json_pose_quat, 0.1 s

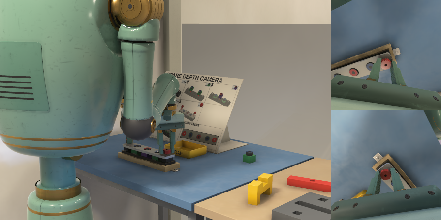R 353 -184 65, -1 -1 -100, -63 77 0, 25. L 434 -5 66, -1 0 -100, 84 54 -1, 24. Base. Camera -1105 -790 496, 91 38 -18, 38 -92 -1
{"right": {"position": [0.353, -0.184, 0.065], "rotation": [0.004, 0.336, -0.942, 0.004], "gripper": 0.025}, "left": {"position": [0.434, -0.005, 0.066], "rotation": [0.006, -0.478, -0.878, 0.003], "gripper": 0.024}, "base": [0.000, 0.000, 0.000]}

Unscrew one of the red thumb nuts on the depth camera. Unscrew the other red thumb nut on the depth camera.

{"right": {"position": [0.353, -0.184, 0.066], "rotation": [0.004, 0.381, -0.925, 0.004], "gripper": 0.000}, "left": {"position": [0.434, -0.004, 0.066], "rotation": [0.005, -0.435, -0.900, 0.001], "gripper": 0.000}}
